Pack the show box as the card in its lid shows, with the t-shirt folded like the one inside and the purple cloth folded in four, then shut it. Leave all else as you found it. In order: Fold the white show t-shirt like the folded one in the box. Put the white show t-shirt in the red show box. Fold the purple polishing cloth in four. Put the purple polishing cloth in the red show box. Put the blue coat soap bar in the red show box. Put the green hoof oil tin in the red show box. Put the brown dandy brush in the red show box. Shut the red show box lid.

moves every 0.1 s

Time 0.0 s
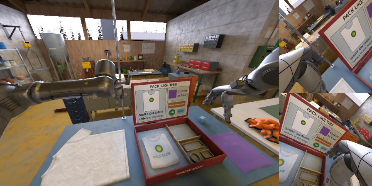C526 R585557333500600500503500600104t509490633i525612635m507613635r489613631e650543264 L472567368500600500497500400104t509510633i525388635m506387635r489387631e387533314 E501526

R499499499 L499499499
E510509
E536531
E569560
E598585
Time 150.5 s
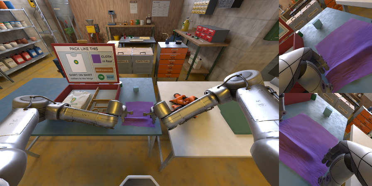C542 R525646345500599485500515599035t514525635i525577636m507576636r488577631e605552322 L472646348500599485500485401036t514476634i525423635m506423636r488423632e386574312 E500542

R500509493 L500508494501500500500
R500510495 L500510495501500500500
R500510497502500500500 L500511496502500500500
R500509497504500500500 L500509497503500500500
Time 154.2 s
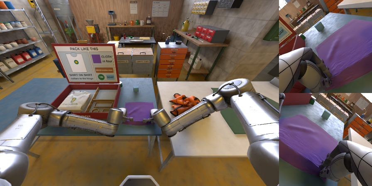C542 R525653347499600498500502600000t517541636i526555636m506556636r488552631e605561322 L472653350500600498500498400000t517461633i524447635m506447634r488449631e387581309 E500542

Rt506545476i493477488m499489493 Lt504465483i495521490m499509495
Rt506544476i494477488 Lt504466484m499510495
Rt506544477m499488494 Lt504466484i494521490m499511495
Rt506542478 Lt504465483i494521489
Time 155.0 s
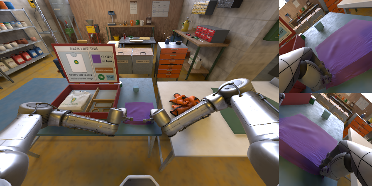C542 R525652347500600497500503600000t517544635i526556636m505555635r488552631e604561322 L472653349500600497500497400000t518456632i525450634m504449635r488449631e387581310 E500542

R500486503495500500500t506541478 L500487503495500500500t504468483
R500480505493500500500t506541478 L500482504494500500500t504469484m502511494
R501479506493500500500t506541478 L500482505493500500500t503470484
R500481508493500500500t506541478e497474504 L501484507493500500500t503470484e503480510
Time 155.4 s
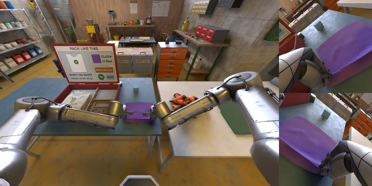C542 R525645348499599488500512599000t517544635i526556636m505555635r488552631e605553322 L472646351500599488500488401000t518454632i526449635m505450635r488449631e387575312 E500542

R500483511493500500500t506541478 L500485510493500500500t504469484e504480510
R500484514493500499500t506541478 L500486512494500500500t504469484e504482509
R501485515494500500500t506541478 L500488513494500500500t504469484
R500487516494500500500t506541478 L500489513493500500500t504469483
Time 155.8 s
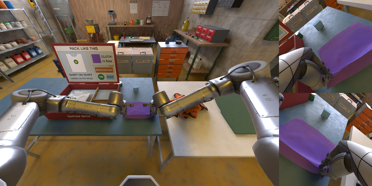C542 R526639354500598478500522598000t518545635i527556636m505555635r488552631e604543323 L473641356500598478500478402000t518454632i526448635m505449635r488449631e388567315 E500542

R501489517493500500500t506541478 L500490514493500500500t504469483
R500491519493500500500t506541478 L500492516493500500500t504469483
R500493517495500500500t506540478 L500494515494500500500t504469483
R500496510497500500500t506540477 L500496508t504469483
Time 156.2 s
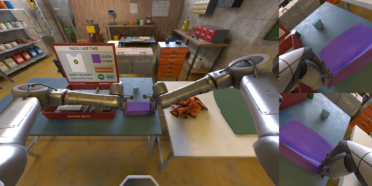C542 R525636360500595470500530595000t518545635i527556636m505555635r488552631e601537324 L473638361500595469500469405000t518454632i526448635m505449635r488449631e391562318 E500542

Rt506540477 Lt504469483
Rt506540478 Lt504469483
Rt505540478 Lt504469483
R500499499t505540478 Lt504469483
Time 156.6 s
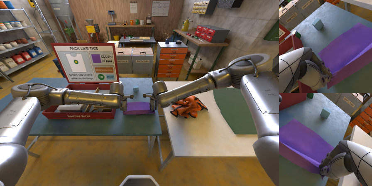C542 R525635361500595469500531595000t518545635i527556636m505555635r488552631e601537325 L473638362500595469500469405000t518454632i526448635m505449635r488449631e391562318 E500542

Rt505540478 L500500500t504469483
R501499505497500500500t505540478 L500499505497500500500t504469483
R502498513493500500500t505540478 L500498511493500500500t504469483
R502498519490500500500t505540478e483493507 L500499516490500500500t504469483
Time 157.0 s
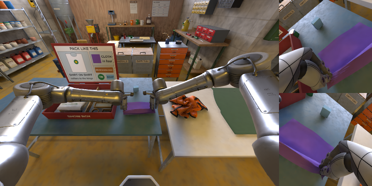C542 R526635365499593463500537593000t518545635i527556636m505555635r488552631e599536325 L473638365500593463500463407000t518454632i526448635m505449635r488449631e393561320 E500542

R501500521489500499500t505540478e480495508 L500500517489500500500t504469483
R500501521490500499500t505540478e478502509 L500500517489500500500t504469483
R500502519490500500500t505540478e478507509 L500501516489500500500t504469483
R501505518490500500500t505540478 L500503515490500501500t504469483
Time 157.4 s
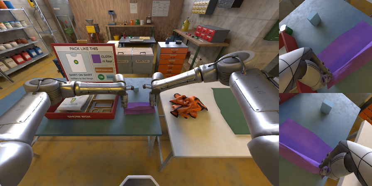C542 R526636372500587450500550587000t518545635i527556636m505555635r488552631e591536328 L473639370500586449500449414000t518454632i526448635m505449635r488449631e400560323 E500542

R501506519490500500500t505540478 L500505515490500501500t504469483
R500508518489500500500t505540478 L500506514490500500500t504469483
R500510517489500500500t505540478 L500507514490500500500t504469483
R500512514490500499500t505540478 L500508513490500500500t504469483
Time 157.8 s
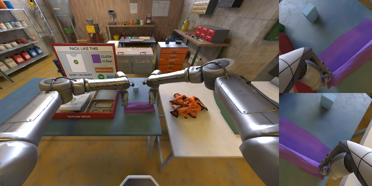C542 R526640380499576435500565576000t518545635i527556636m505555635r488552631e581544331 L473642377500576435500435424000t518454632i526448635m505449635r488449631e410561327 E500542

R500512513491500499500t505540478 L500509512490500500500t504469483
R500514512490500499500t505540478 L500511510490500500500t504469483
R501515511490500500500t505540478 L500511509490500500500t504469483
R500511506493500500500t505540478 L500508505493500501500t504469483
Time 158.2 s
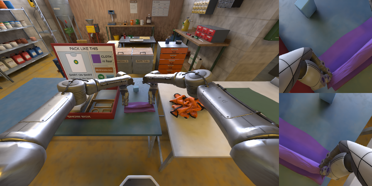C542 R526646385499565424500576565000t518545635i527556636m505555635r488552631e567556333 L473646381501565424500424435000t518454632i526448635m505449635r488449631e424566330 E500542

Rt505540478 L500503501497501501500t504469483
Rt505540478 Lt504469483
Rt505540478 Lt504469483
Rt505540478 Lt504469483
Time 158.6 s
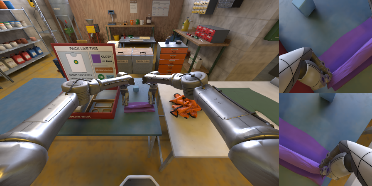C542 R526646385499565424500576565000t518545635i527556636m505555635r488552631e563559333 L473646381499564423500423436000t518454632i526448635m505449635r488449631e428567331 E500542

Rt505540478 Lt504469483
Rt505540478 Lt504469483
Rt505540478 Lt504469483
R501498497t505540478 Lt504469483
